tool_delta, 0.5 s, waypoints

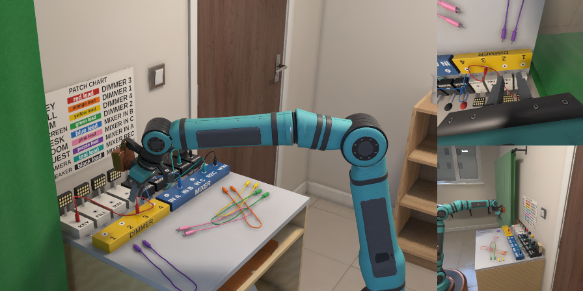R -233 776 1345, -35 93 15, -41 -1 -91, 26. Camera 949, 1 41 91, 100 -2 0

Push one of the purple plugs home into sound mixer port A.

R599488428505539521500
